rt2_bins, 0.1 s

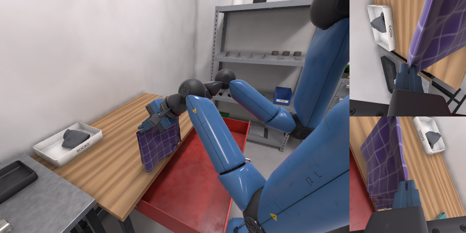R 489 -94 1052, 72 40 -57, 68 -21 71, 3. L 537 64 1052, 74 15 -65, -67 21 -71, 3. Base. Camera 212 407 1361, 43 -75 -50, -88 -48 -4

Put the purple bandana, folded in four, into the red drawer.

0 121 127 125 127 125 143 249 112 129 125 127 126 142 251 128 128 128
